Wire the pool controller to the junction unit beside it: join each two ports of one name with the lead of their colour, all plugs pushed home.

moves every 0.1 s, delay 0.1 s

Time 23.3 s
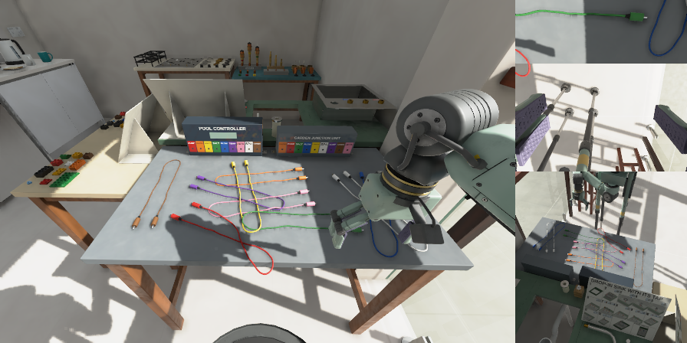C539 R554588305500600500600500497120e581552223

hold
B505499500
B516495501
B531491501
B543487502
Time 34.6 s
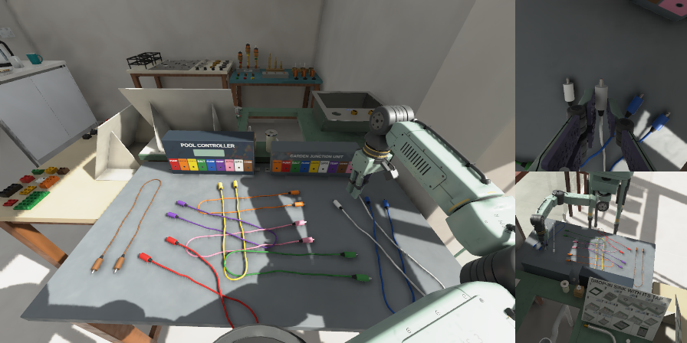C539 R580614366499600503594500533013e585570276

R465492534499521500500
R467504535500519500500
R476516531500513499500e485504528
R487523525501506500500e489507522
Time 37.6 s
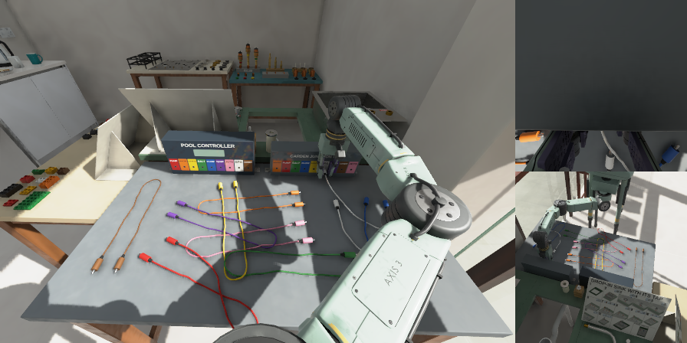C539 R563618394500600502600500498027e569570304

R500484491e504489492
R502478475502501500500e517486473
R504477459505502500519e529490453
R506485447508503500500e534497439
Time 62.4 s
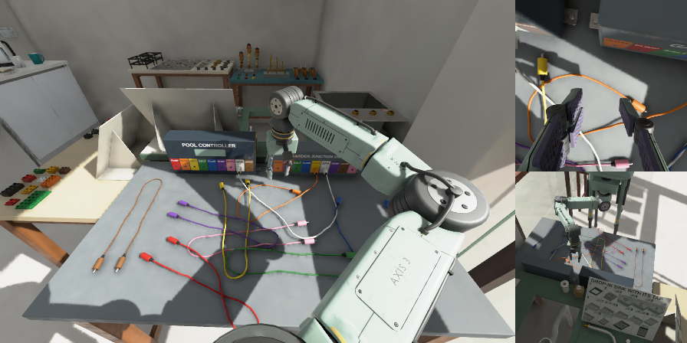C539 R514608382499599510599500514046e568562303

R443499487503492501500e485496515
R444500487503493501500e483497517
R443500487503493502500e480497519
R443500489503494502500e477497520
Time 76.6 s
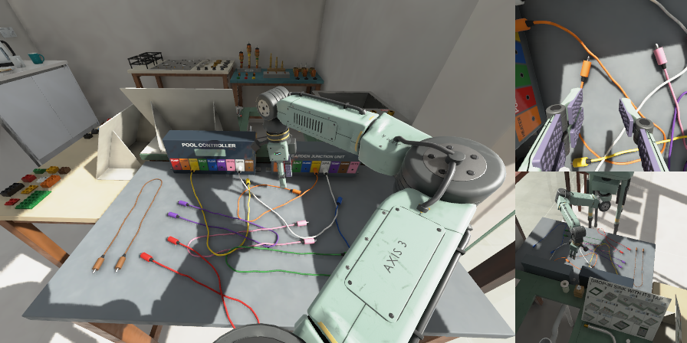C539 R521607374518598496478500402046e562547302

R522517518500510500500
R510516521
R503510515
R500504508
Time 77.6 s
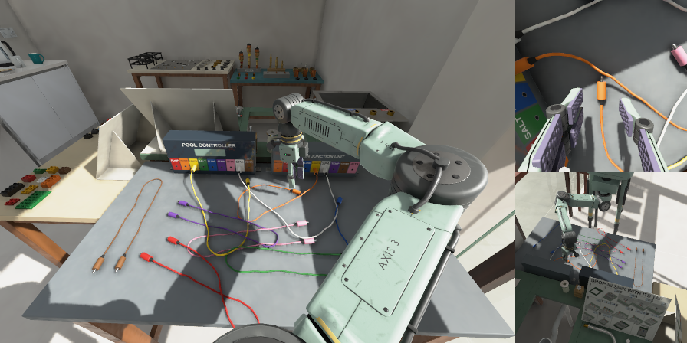C539 R532614380517598492455500411046e563552304

R500512500
R500518500
R500519500
R500517500e501505502
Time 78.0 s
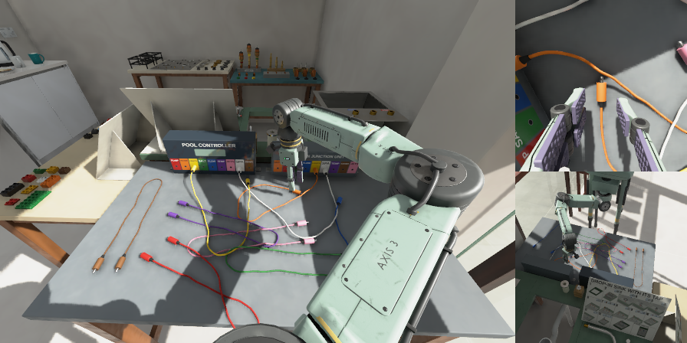C539 R532618380517598492455500411036e564554305

R500514500
R500509500
R500506500
hold
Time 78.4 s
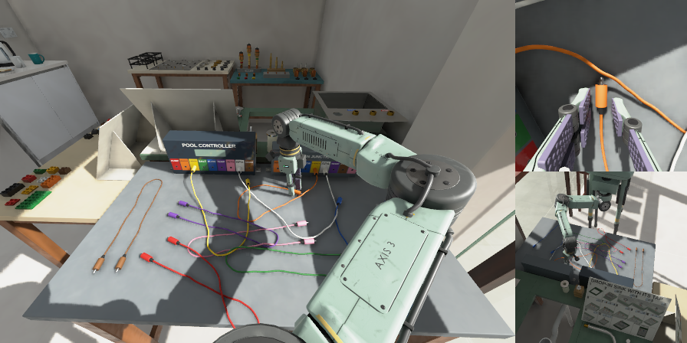C539 R532625380517598492455500411027e564557305

hold
R500502500499500500473
hold
hold
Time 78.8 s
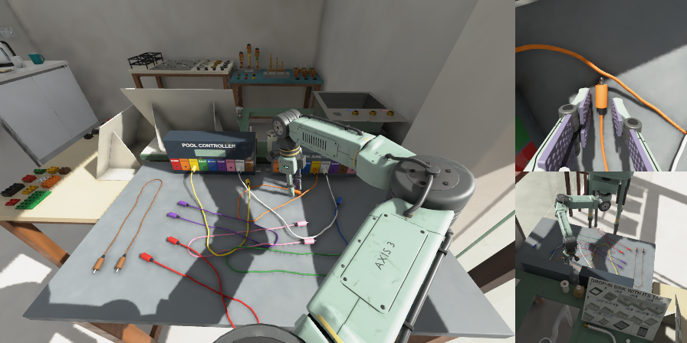C539 R532625380517598492455500411026e564557306

hold
hold
hold
hold
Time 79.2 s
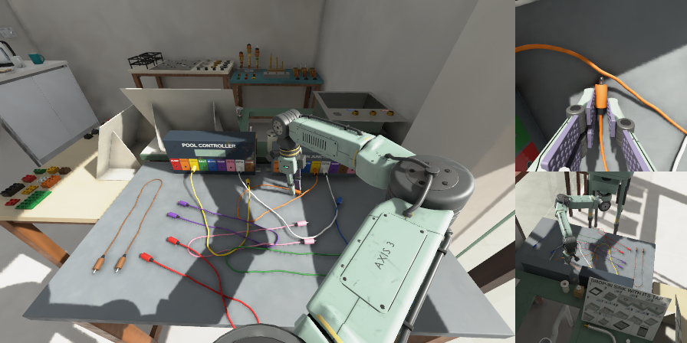C539 R532625380517598492455500411014e564557306

hold
hold
hold
R499494493
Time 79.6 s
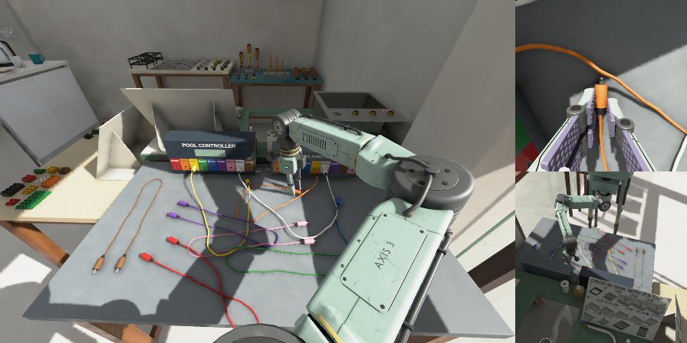C539 R532625380517598492455500411014e564557306

R496486488500498500500
R481479487500491500500
R462479489500483500500e490485503
R446487496500474500500e482490514
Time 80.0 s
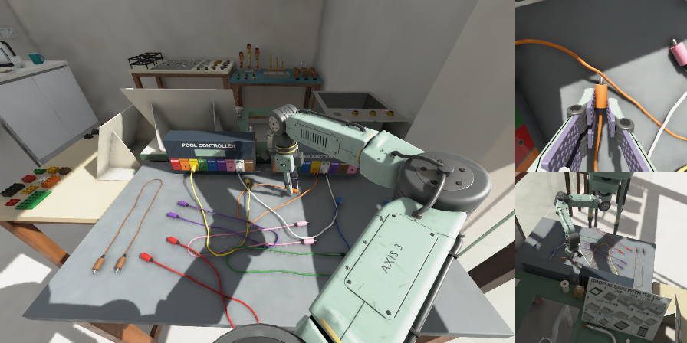C539 R526619375518598494464500407014e565554303

R438495501499469500500e477498523
R436500499499466500500e476501524
R437501493500466500500e478502520
R436501487500466501500e478502518
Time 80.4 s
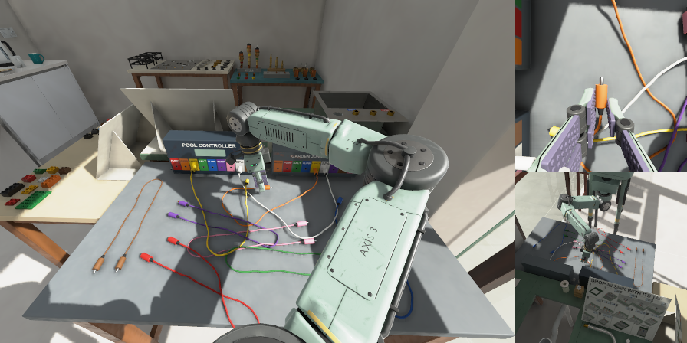C539 R499617374520598502510500401014e556551311

R437500484500466501500e476501518
R439501481500467501500e476502517
R439500481500467501500e473503518
R438497490499466501500e467504520
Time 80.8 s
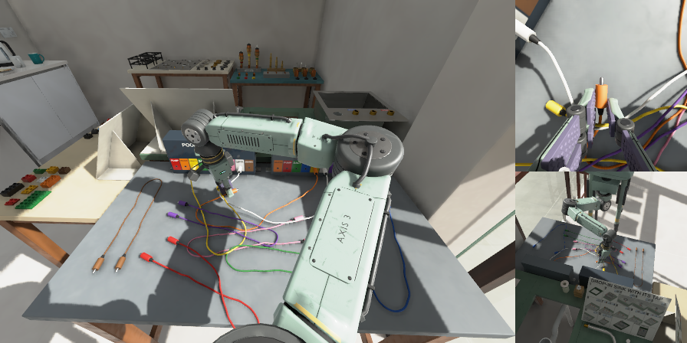C539 R472617367516598511558500419014e545551320

R438494501499466501500e460505521
R438491513498465502500e457507520
R440486525499464502500
R440483532498464504500
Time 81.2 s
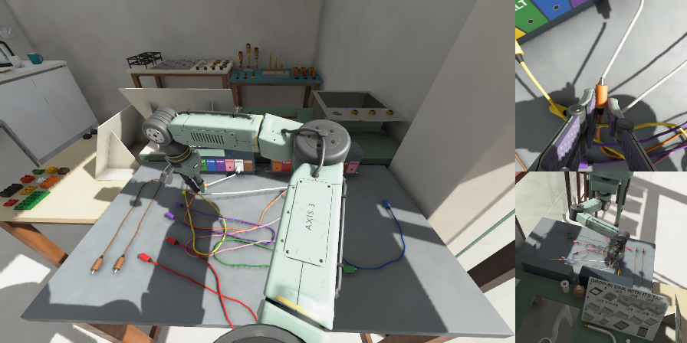C540 R449614373513598518589496455014e528553328

R437484533497464506500
R441498528498474509500e463516511
R499500495501503500500e504499499 B500500500
hold
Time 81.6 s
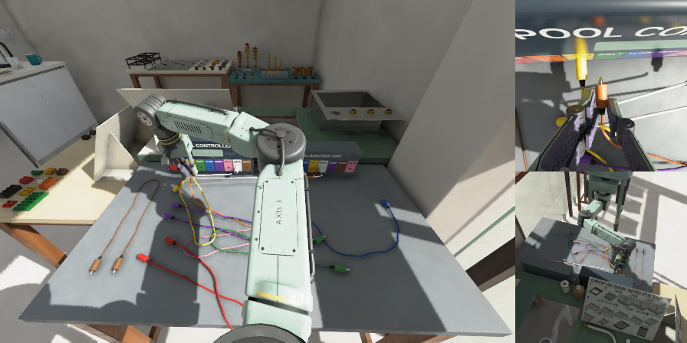C540 R439612389513597518599489491015e509557334

hold
hold
hold
R489497496
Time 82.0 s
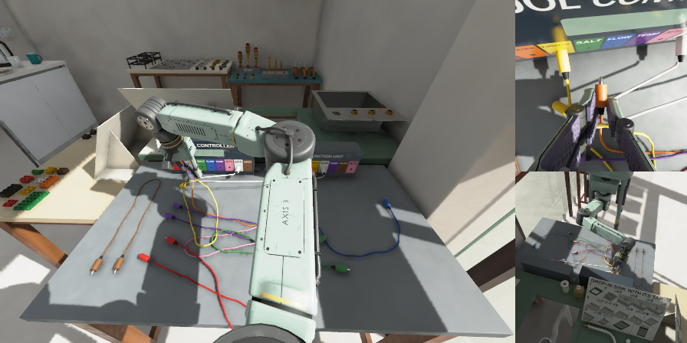C540 R445612384518596519597486481014e514555332

R490497497
R490498498
R492498497
hold
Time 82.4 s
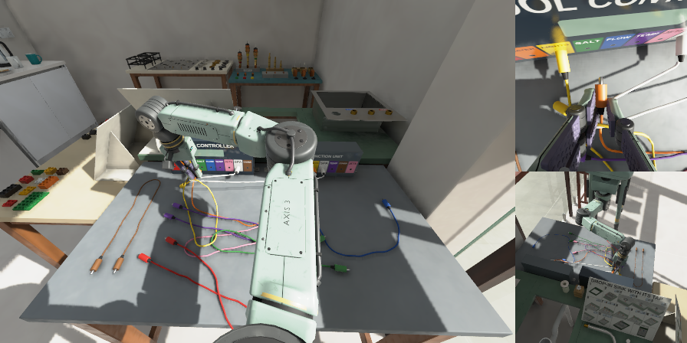C540 R445612385517597519597487481014e515556333

R493498498
R494498499
R494498499
R495498498
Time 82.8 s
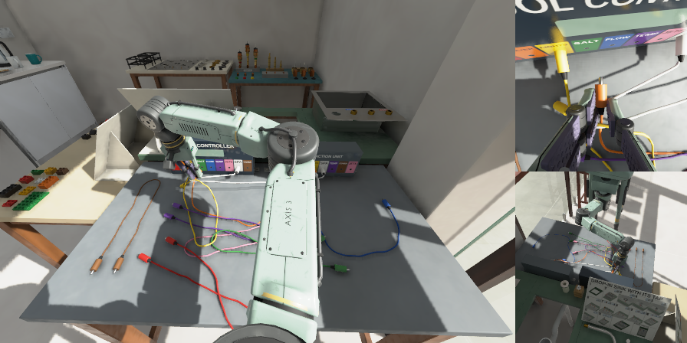C539 R445612385516597519597488481014e516556332

R495498498499500503500
hold
hold
hold
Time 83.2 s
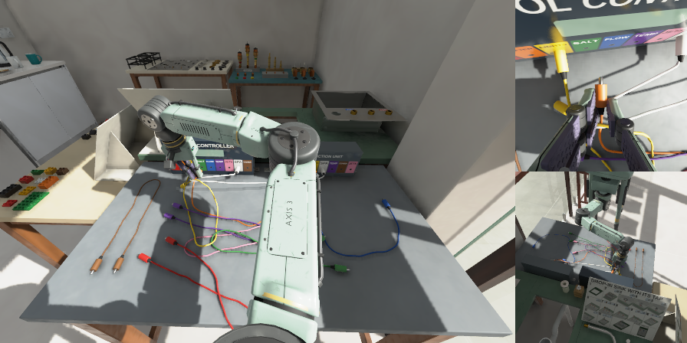C539 R445612385515597519598488482014e516556332

R499498498
R505497497
R514496496499499505500
R523495495499499506500e532499491
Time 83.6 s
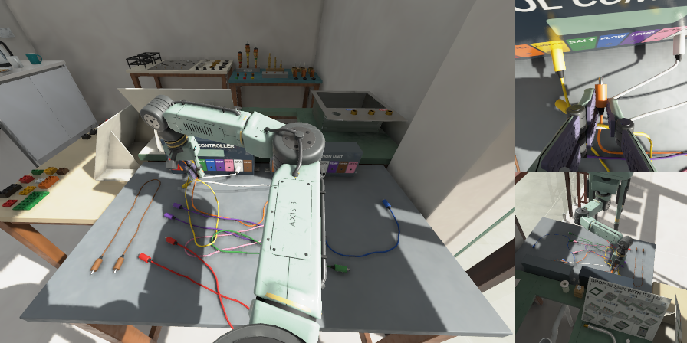C539 R447611384513597519598490483014e519556332

R527490494499499506500e536497487
R525483493499498506500e533496486
R519477491499498506500
R515474491499498505500
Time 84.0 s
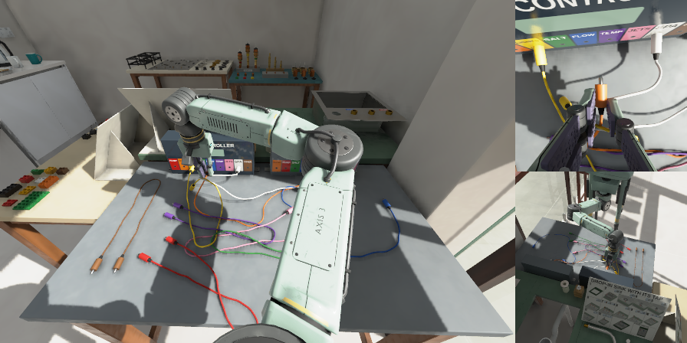C539 R458605381503598518599499486014e533555327

R510475492
R507478493
R505485495
R503491497
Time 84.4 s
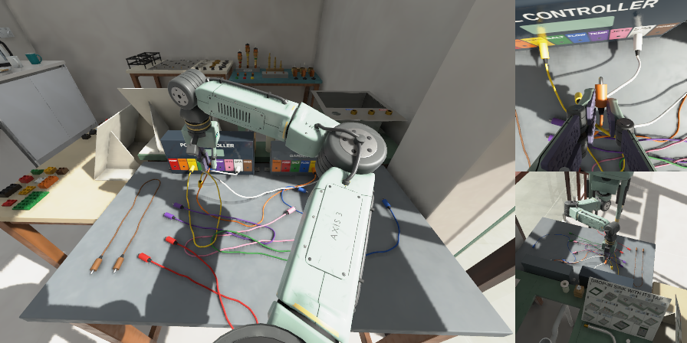C539 R461596378500598518599503487014e539552323

R501496498
hold
R500500500
hold
